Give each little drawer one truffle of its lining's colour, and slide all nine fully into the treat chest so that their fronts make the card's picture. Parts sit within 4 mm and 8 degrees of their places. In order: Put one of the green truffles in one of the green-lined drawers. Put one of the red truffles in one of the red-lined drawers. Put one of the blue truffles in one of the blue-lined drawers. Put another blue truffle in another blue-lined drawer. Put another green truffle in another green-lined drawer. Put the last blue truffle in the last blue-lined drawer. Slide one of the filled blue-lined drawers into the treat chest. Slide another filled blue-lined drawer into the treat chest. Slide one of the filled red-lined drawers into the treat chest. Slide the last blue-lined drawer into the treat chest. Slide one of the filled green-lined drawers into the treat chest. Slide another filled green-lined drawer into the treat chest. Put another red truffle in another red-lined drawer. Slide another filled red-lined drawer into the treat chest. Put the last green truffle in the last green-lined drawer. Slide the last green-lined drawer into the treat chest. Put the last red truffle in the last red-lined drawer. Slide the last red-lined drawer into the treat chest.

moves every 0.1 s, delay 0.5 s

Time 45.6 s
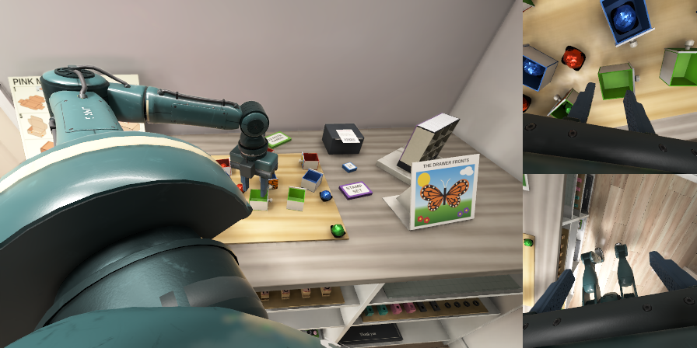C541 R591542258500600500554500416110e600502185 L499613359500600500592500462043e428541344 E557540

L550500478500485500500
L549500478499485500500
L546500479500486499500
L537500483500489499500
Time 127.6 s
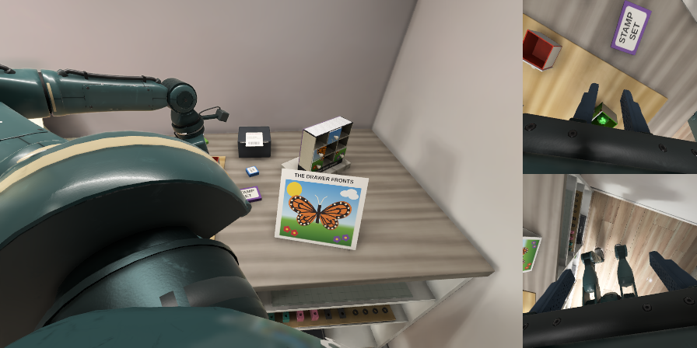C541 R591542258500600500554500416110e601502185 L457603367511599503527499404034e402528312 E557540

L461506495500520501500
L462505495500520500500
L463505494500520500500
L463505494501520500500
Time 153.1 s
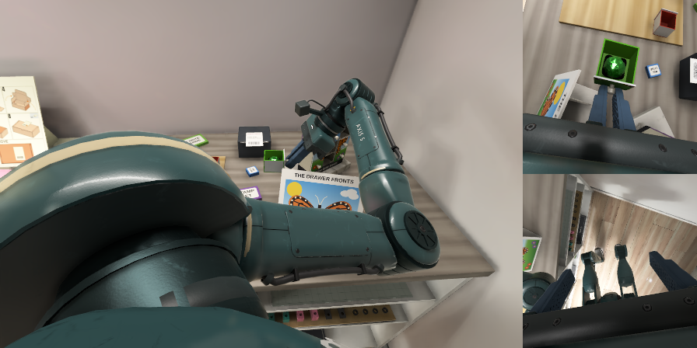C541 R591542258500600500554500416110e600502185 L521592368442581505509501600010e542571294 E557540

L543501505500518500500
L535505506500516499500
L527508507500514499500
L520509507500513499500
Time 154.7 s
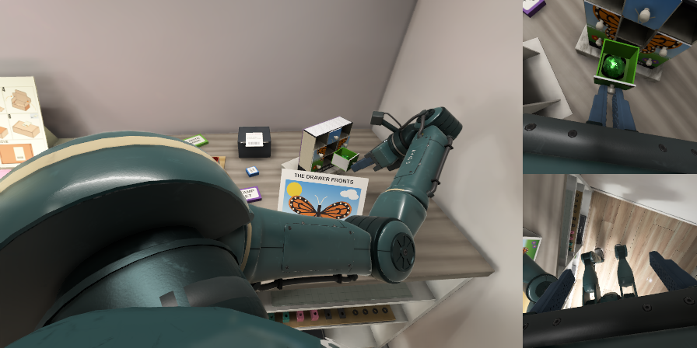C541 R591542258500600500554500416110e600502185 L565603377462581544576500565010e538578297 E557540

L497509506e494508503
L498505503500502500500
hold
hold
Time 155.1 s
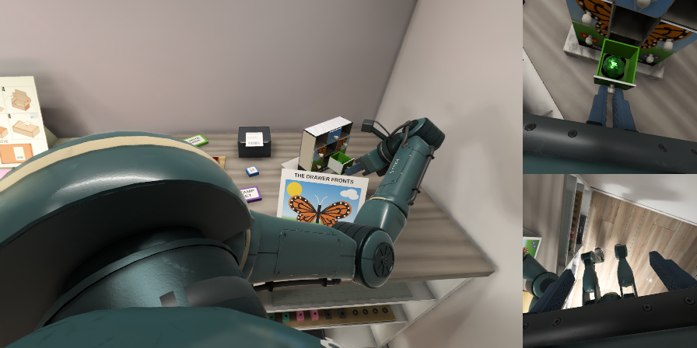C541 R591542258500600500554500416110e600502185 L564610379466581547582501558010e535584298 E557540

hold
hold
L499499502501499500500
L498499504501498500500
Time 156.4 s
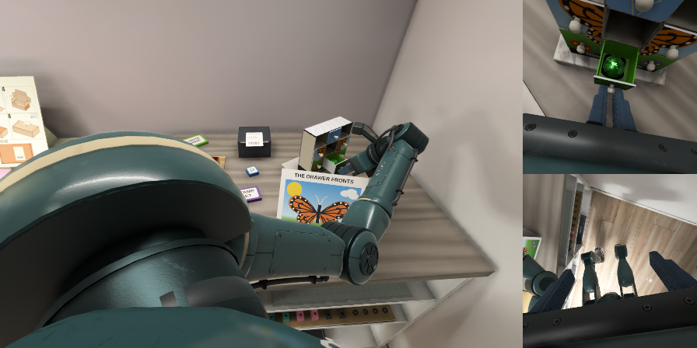C541 R591542258500600500554500416110e600502185 L561613384467581549583500555010e533586301 E557540

L497500504
L497500504
L497500505
L497500505
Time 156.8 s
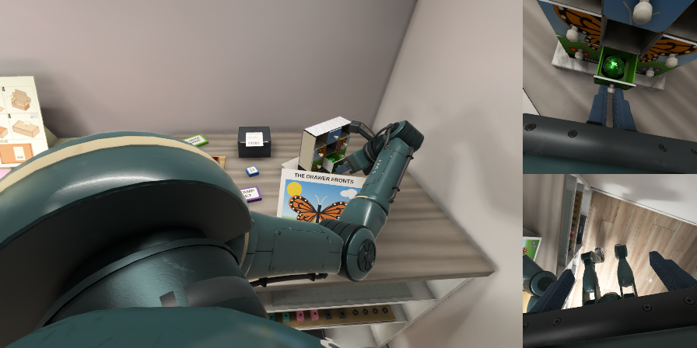C541 R591542258500600500554500416110e600502185 L559613386467581549583500555010e532586302 E557540

L497500505
L497500505
L497500505
L497500505
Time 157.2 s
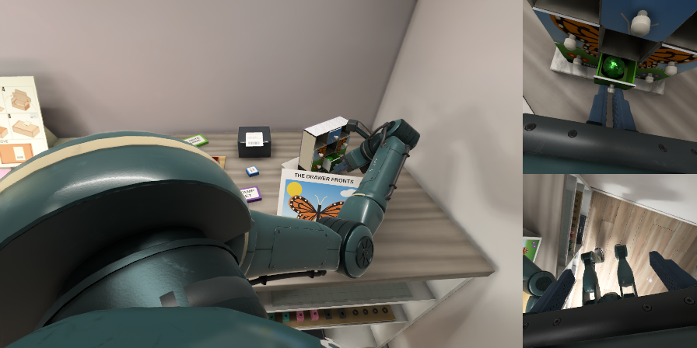C541 R591542258500600500554500416110e600502185 L558613388467581549583500556010e532586304 E557540

L497500504
L496500504
L496500505
L497500505
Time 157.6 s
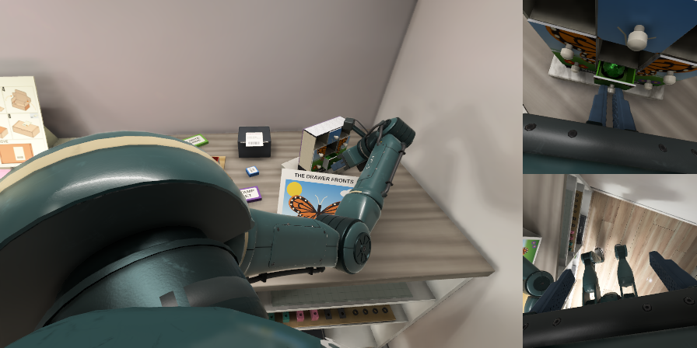C541 R591542258500600500554500416110e600502185 L557613390467581549583500556010e531585305 E557540

L497500505
L497500504
hold
hold
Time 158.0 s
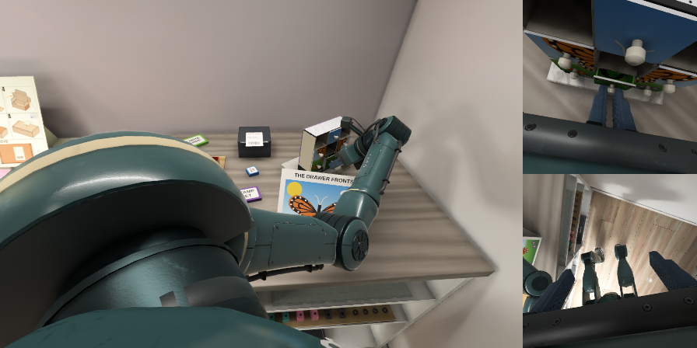C541 R591542258500600500554500416110e600502185 L555613392467581549583500555010e531586306 E557540

L500500501501500500510
hold
hold
hold
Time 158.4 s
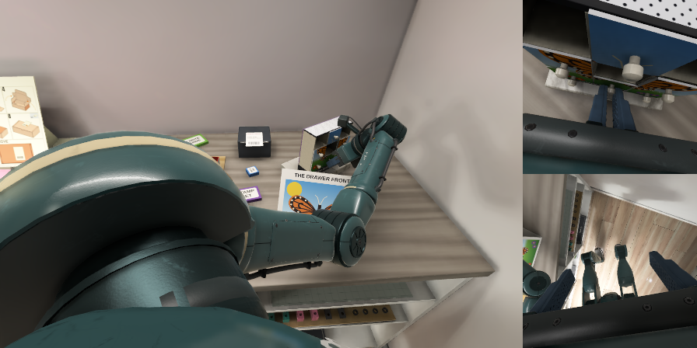C541 R591542258500600500554500416110e600502185 L554613394467581549583500556010e530585307 E557540

hold
hold
L506498490
L513496479
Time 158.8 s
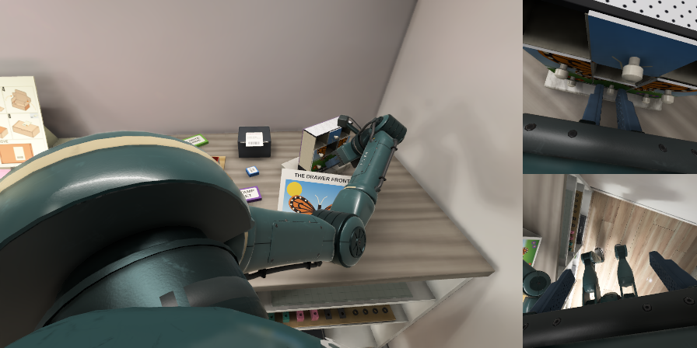C541 R591542258500600500554500416110e600502185 L554613394467581549583500556020e530585307 E557540

L522492467499500500500
L526486462498500499500
L523474466496500498500
L516463476493500496500
L508460489489500492500
L501465498485500490500
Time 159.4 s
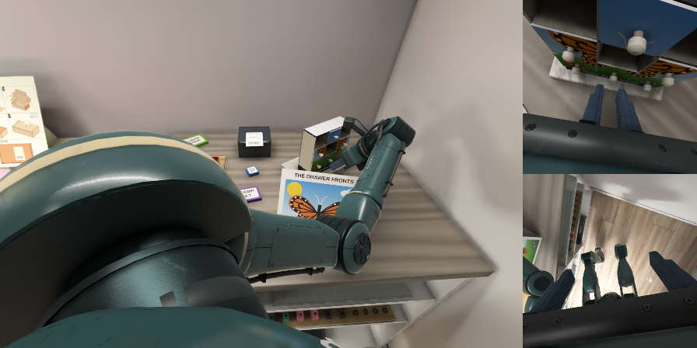C541 R591542258500600500554500416110e600502185 L559611386467581549583500555020e532585302 E557540

L498470503484500489500
L498473504484500489500
L499476503486500491500
L498479502489500493500
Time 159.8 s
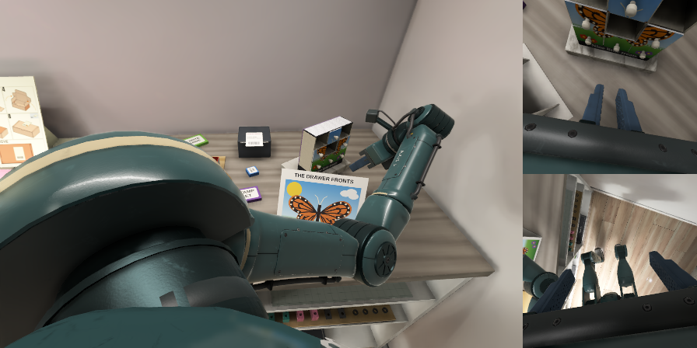C541 R591542258500600500554500416110e600502185 L566598376473587541583500555020e538578299 E557540

L499488501
hold
hold
hold
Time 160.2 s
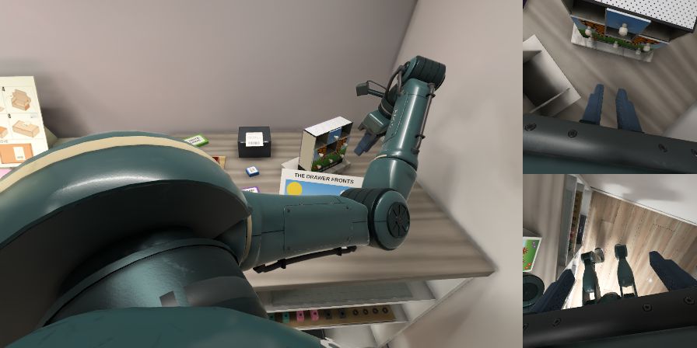C541 R591542258500600500554500416110e600502185 L566586377487597521583500555020e540567307 E557540

L500500500
hold
L499499501
L495498505501499500500
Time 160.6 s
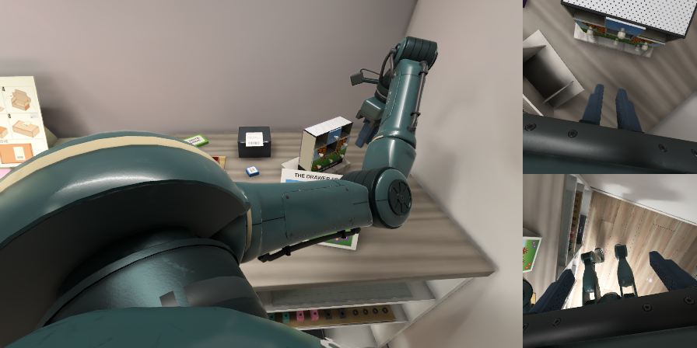C541 R591542258500600500554500416110e600502185 L565583377490598516583500555020e540564309 E557540

L489495510502497499500
L483493516504495499500e498499505
L476491521505494499500e498497506
L469488525506493499500e497497508
L460485528507491500500e495498511
L452483530508489500500e493499513
L443482530509487501500e492498516
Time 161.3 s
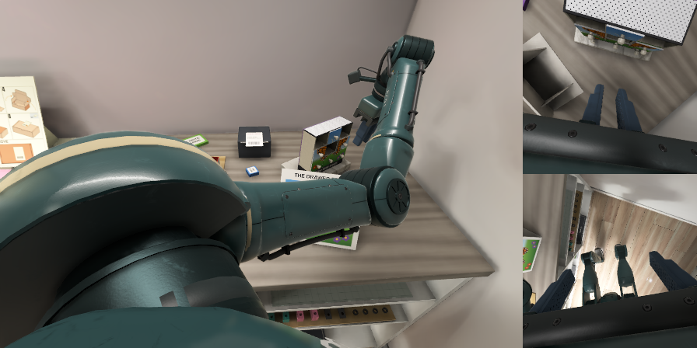C541 R591542258500600500554500416110e600502185 L562582380490598518582498558020e540564311 E557540

L433480529510486502500e491498517
L423479525510484502500e490498517
L413478520510482503500e489497518
L404479512509480505500e487496520
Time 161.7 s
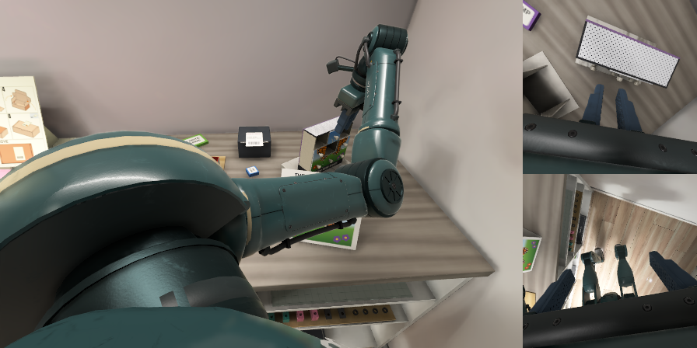C541 R591542258500600500554500416110e600502185 L548576391488596525575492566020e538562315 E557540

L396480501508478506500e485497521
L390481487507476507500e483496522
L386484472505474507500e482495522
L386487458504472506500e480494523
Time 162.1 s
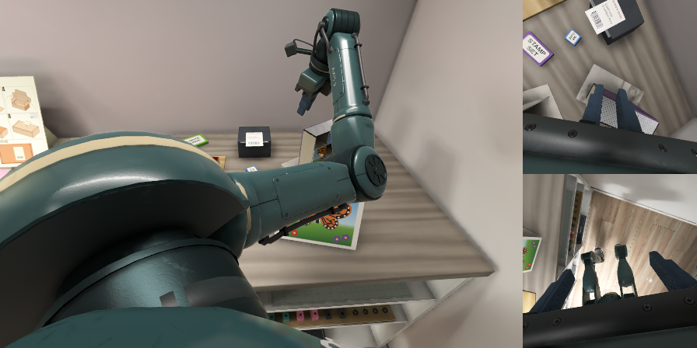C541 R591542258500600500554500416110e600502185 L519568402480592535559483579020e534561323 E557540

L389490450508471502500e476489526
L396490458520470496500e473480528
L413487478534472490500e472474527
L432482497543476488500e474471522
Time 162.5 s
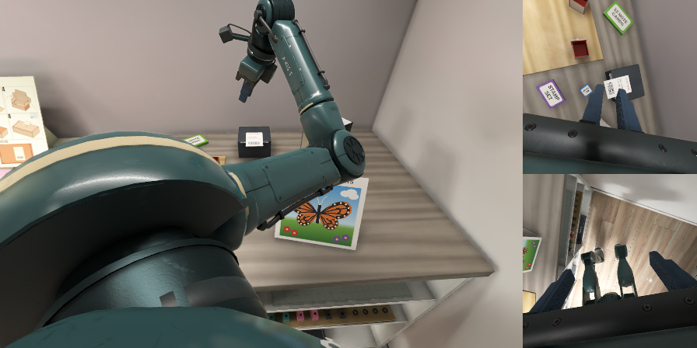C541 R591542258500600500554500416110e600502185 L475560400461585535533477592020e527559332 E557540

L444477505546478488500e477472517
L447474501546478489500e476475515
L444473492547476489500
L441473480547473489500
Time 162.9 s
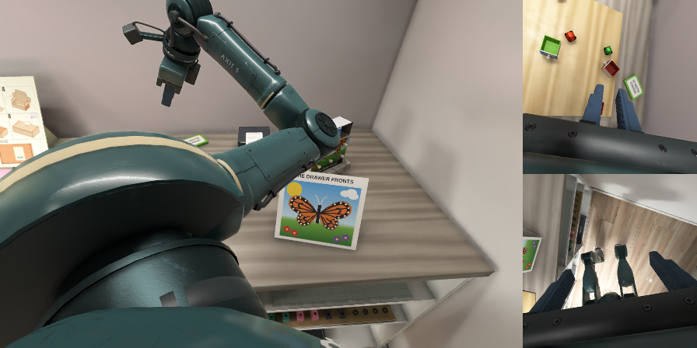C541 R591542258500600500554500416110e600502185 L431556383450580533493459591020e516551343 E557540

L440476468547471488500
L443479459547471489500
L448484457547471489500
L457488463547472488500e484476501
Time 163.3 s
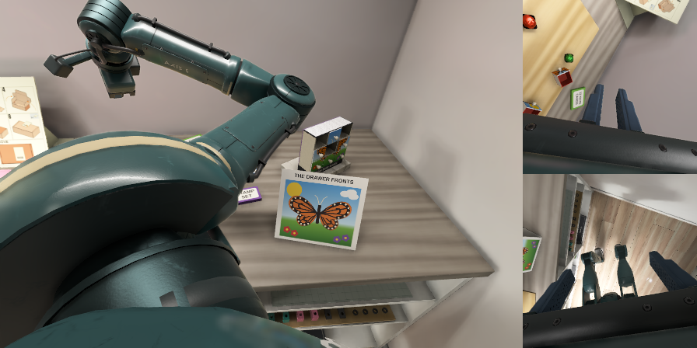C541 R591542258500600500554500416110e600502185 L407547382446558562460418542020e505540350 E557540

L466493473548474486500e491472497
L475499484550477484500e495470494
L482506492552478481500e498468491
L489515496552479477500e499468489
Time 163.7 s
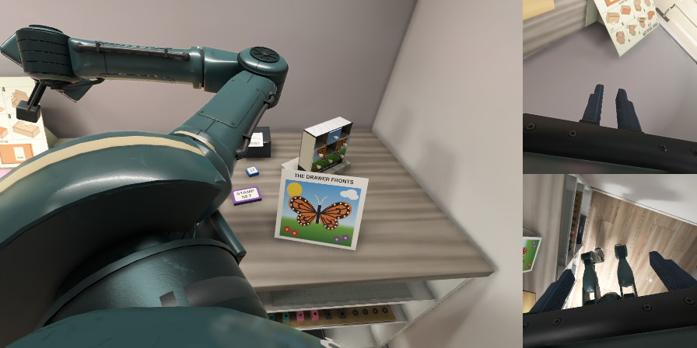C541 R591542258500600500554500416110e601502185 L383538368426524563445424465020e494531354 E557540

L495526496551478474500e498468488
L501536495549476470500
L507542492542475468500
L512542488532475469500
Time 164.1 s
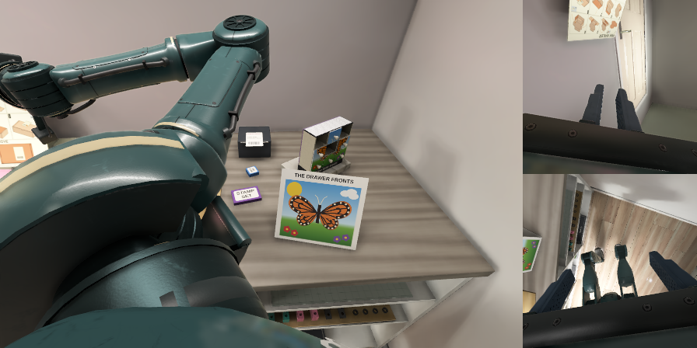C541 R591542258500600500554500416110e600502185 L369536358410504543457482411020e491518351 E557540

L515538483522477470500
L518533480514480472500
L520529479509483473500
L523525481507485474500e491484490
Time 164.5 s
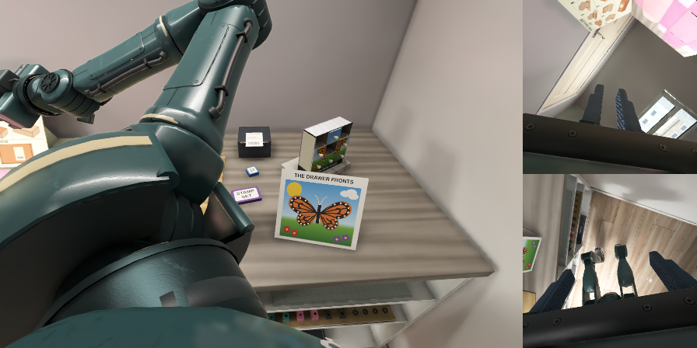C541 R591542258500600500554500416110e600502185 L368548356404520518497558418020e489506346 E557540

L526522484506486474500e492487491
L529520487505487475500
L530517490505489477500
L530513493505490478500
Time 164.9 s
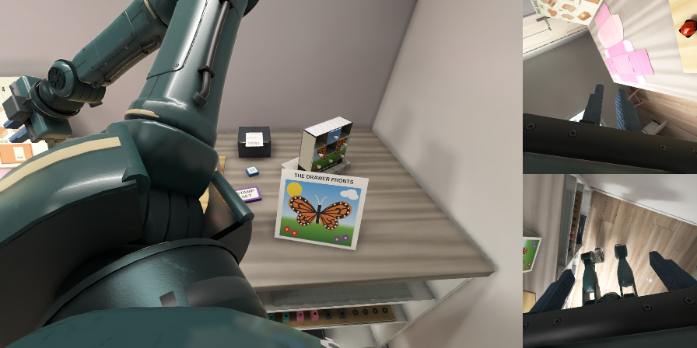C541 R591542258500600500554500416110e600502185 L376565348419559498551568447020e485496341 E557540

L529510495505491479500
L528507498505492480500e492491493
L527504499505493482500e494493494
L525502501504495484500e494494494
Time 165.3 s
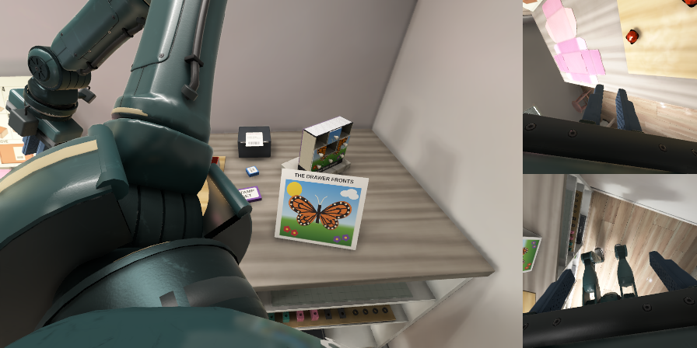C541 R591542258500600500554500416110e600502185 L386572343443582492578551463020e482491337 E557540

L522501501504496485500e494494494
L519500501504496487500
L517499501503496489500
L514498501502497491500
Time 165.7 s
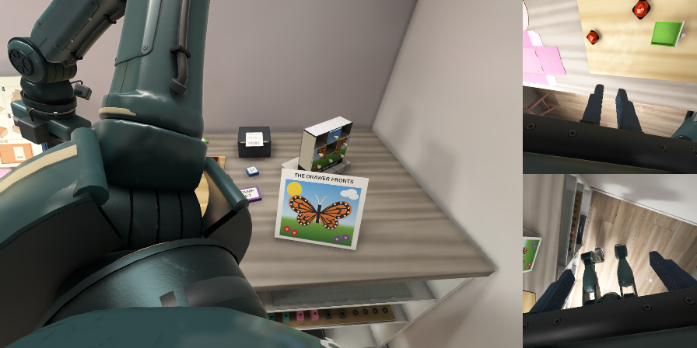C541 R591542258500600500554500416110e600502185 L398576341470595493593528477020e479487334 E557540

L511498502502498493500
L507499501501499495500
L504500500501500497500
L502500500
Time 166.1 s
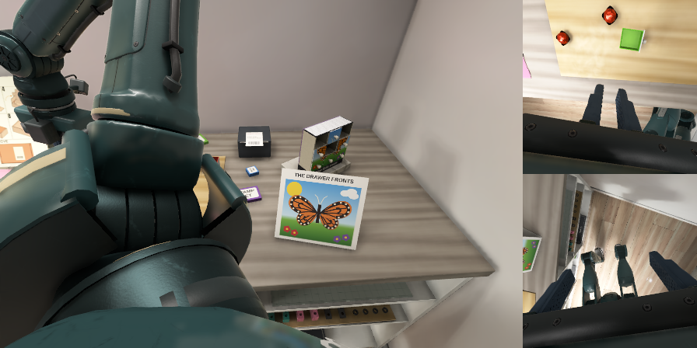C541 R591542258500600500554500416110e600501185 L407576341490599498598510484020e477484332 E557540

hold
hold
hold
L492506502500503500523
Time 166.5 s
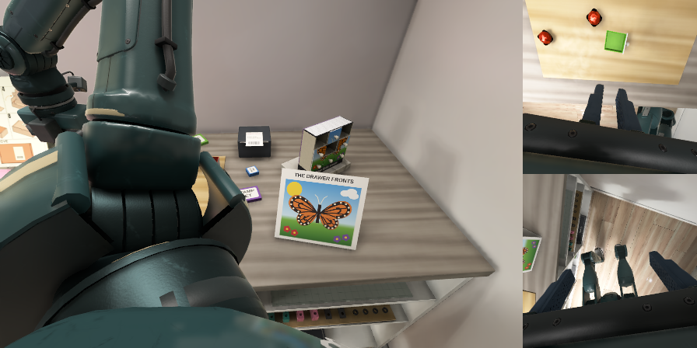C541 R591542258500600500554500416110e600502185 L411576342499600500599501487020e475483330 E557540

L483513505500507500500e480508510
L473521507500511500500e472517519
L467526509500514500500e468526524
L462530510500517500500e464531523
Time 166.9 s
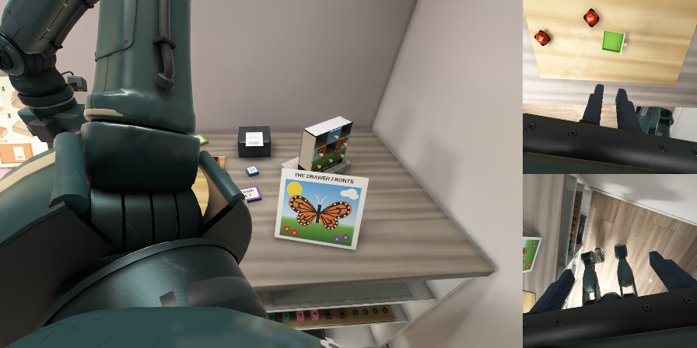C541 R591542258500600500554500416110e600502185 L411576342500600500599500487020e475483330 E557540

L460531510500518500500e464535522
L460531511500518500500e466538520
L460531511500517501500e467540516
L460532511500517501500e468544513
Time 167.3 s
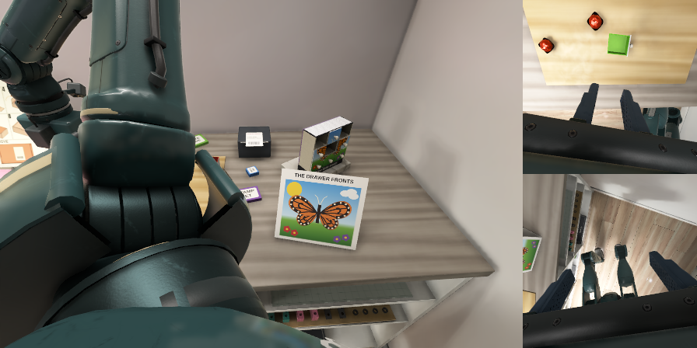C541 R591542258500600500554500416110e600502185 L403582344500600500597500475042e465490337 E557540

L461531510501517500500e467543508
L462530510501517500500e469543504
L464527510501516501500e471543501
L472522508500512501500
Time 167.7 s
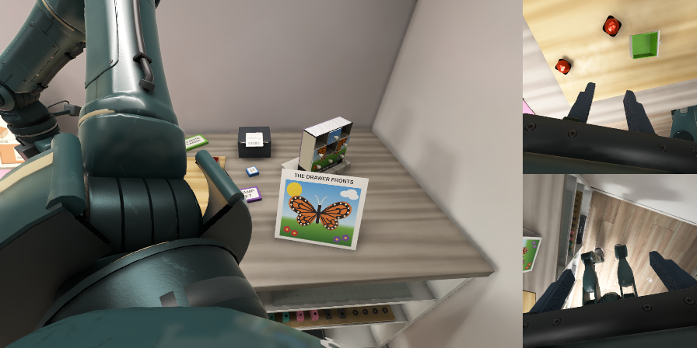C541 R591542258500600500554500416110e601502185 L387595348501600499587499452043e450505345 E557540

L481515506500508501500
L490507503501504501500
L496502501501502500500
hold
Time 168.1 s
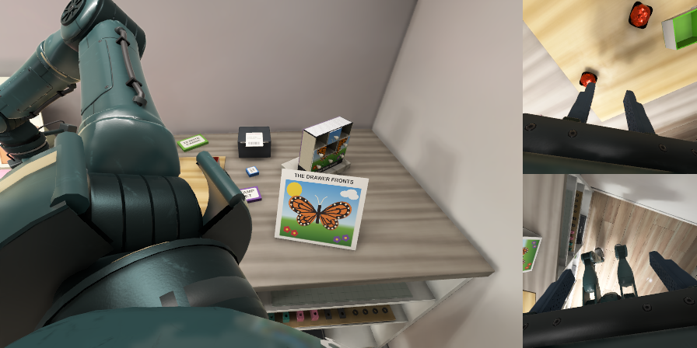C541 R591542258500600500554500416110e601502185 L369609353501600499571499430043e437524347 E557540

hold
hold
hold
L500499500
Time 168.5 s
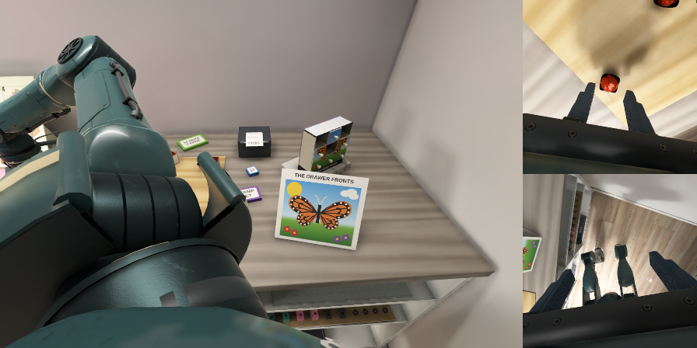C541 R591542258500600500554500416110e600502185 L364613354500600500566500424043e433530346 E557540

L499499500
hold
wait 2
L500509500
L501518500
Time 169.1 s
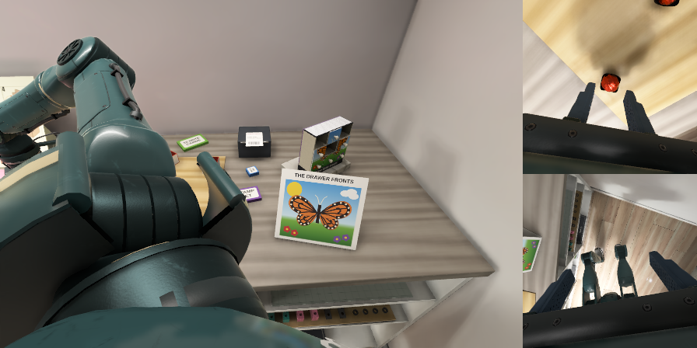C541 R591542258500600500554500416110e600502185 L364613354500600500565500424043e433530346 E557540

L501523499
L501521500
L500513500
L500506500
hold
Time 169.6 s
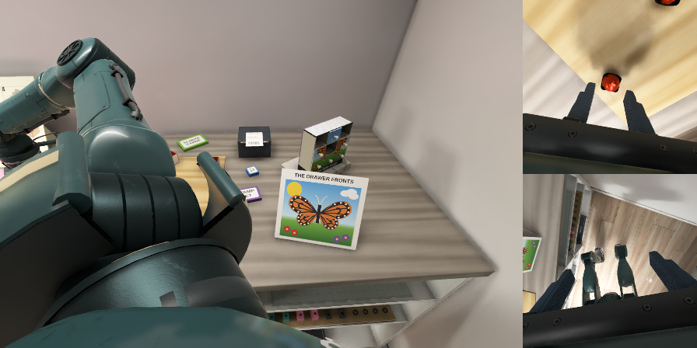C541 R591542258500600500554500416110e600502185 L363615355500600500565500424043e432532346 E557540

hold
L500500500500499501497
hold
L500500500500500500497
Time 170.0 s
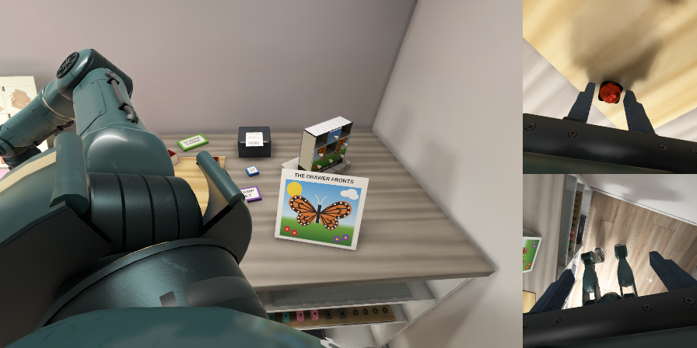C541 R591542258500600500554500416110e600502185 L364622354500600500565499424043e431535346 E557540

hold
L500500500500500500497
hold
L500500500500500500497
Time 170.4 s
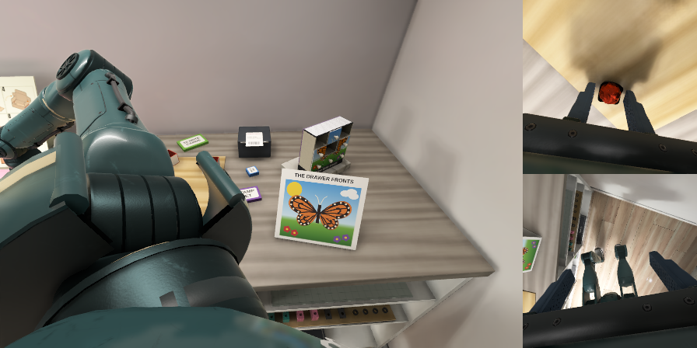C541 R591542258500600500554500416110e600502185 L364622354500600500566500425040e431534346 E557540

hold
L499500500500500500497
hold
L500500500500500500497
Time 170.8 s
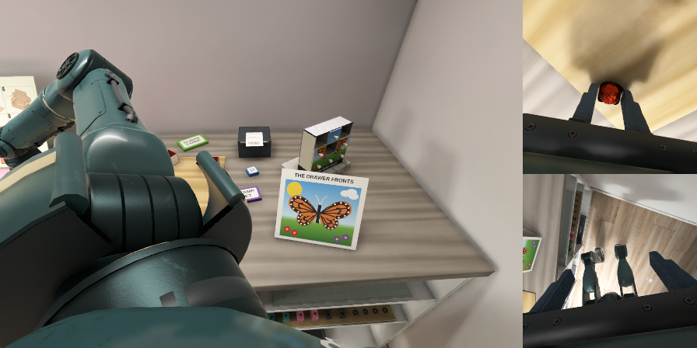C541 R591542258500600500554500416110e600502185 L364622354500600500566500425035e431534346 E557540

hold
L500500500500500500497
L500500500500500500497
L500500500500500500497
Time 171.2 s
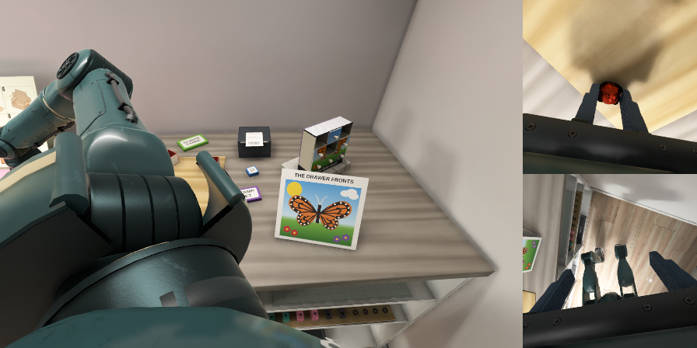C541 R591542258500600500554500416110e600502185 L364622354500600500566500425030e431534346 E557540

L500498500
L501490501500498500497
L503481504500496500500
L513477513500495500500
L523478524500495500500
L531484533500495500500
L534490536500496500500
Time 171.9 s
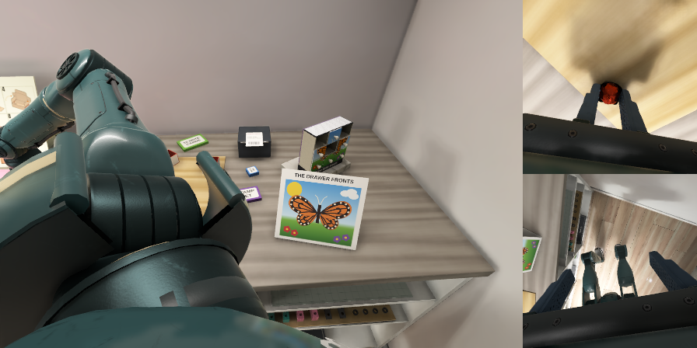C541 R591542258500600500554500416110e600502185 L364621354500600500566500425029e431534346 E557540

L535493538500496500500
L535494538500496499500
L536495539500496499500
L536497539500497500500
